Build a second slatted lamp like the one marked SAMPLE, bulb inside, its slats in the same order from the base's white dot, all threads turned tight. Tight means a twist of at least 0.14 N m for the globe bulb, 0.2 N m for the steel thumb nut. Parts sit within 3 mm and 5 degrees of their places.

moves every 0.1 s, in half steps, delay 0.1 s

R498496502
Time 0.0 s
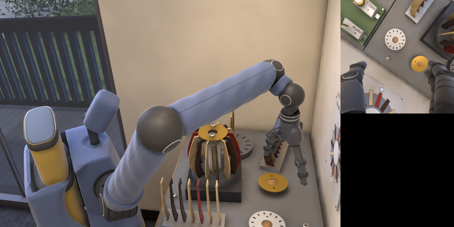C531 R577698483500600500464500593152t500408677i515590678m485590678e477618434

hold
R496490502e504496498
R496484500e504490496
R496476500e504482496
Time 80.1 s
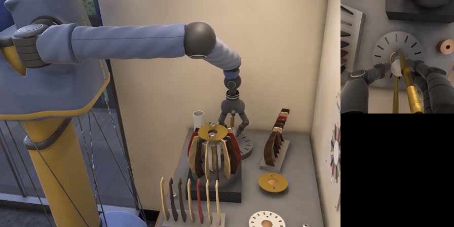C531 R550740603500600500401500510035t500472676i515529679m485529678e508593522

R499498503500450500500
Rt500499500
hold
hold
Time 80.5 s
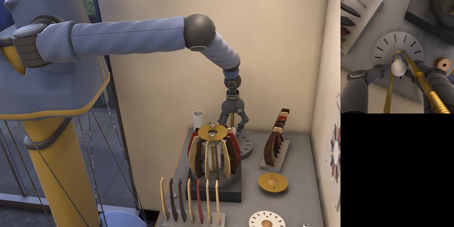C531 R550740603500600500402500480036t500470676i515529679m485529678e509587526

hold
hold
R498498505
hold
hold
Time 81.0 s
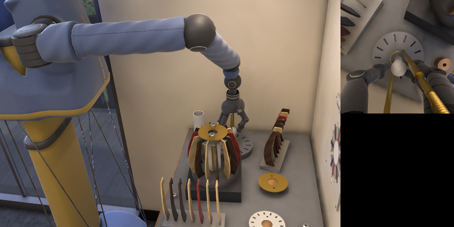C531 R550740603500600500402500481037t500470676i515529679m485529678e509587526

R498498501
hold
Rt500504500i500495500m500495500
R499498503500504500500t500505500i500494500
R499498503500512500500t500500501i500499499m500499499
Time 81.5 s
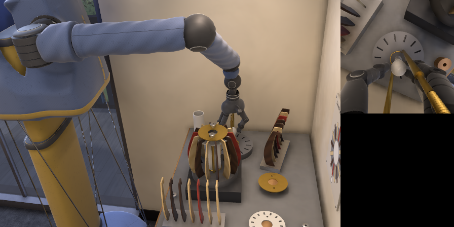C531 R550740603500600500402500481035t500471676i515529679m485528678e509588526

R498498501500538500500t500502499i500497499m500498499
R500498500500566500500t500507497i500494497m500494497
R500498500500578500500t500512495i500490497m500491497e498538482
R498498501498580501500t500510496
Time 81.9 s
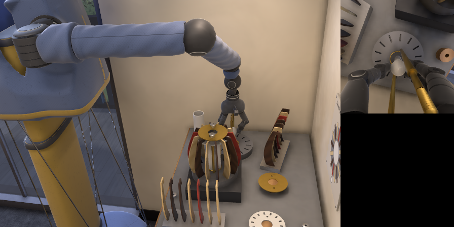C531 R550740603500600501400500508031t500473676i515527678m485527678e508592523

R498496501497582499500t500510497i500490497m500490498
R498496501499576498500
R498496501500548500500m500491498
R498496501
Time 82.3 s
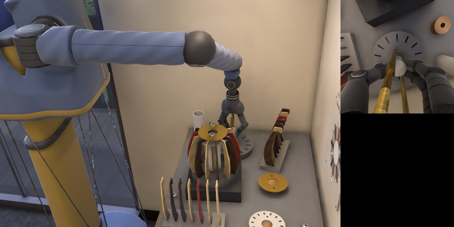C531 R550740603500600500422500562029t500474676i515526678m485525678e507600518

hold
hold
Rt500505499i500495499m500496499
Rt500501500i500499500m500500501
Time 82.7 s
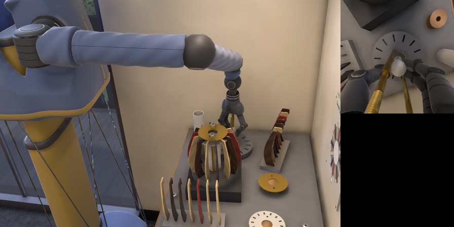C531 R550740603500600500427500568029t500474676i515526678m485525678e507601518

Rt500499500i500502500m500502500
Rt500498500
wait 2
R499496503500482500500
R499496504500448500500e504478518
R499498504500424500500
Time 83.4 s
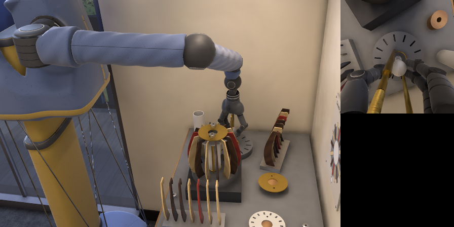C531 R550740603500600500423500564034t500472676i515529678m485528678e507600518

R498498505500418500500e506464528
R497496503500416500500
R497496503500416500500
R497496503500436500500
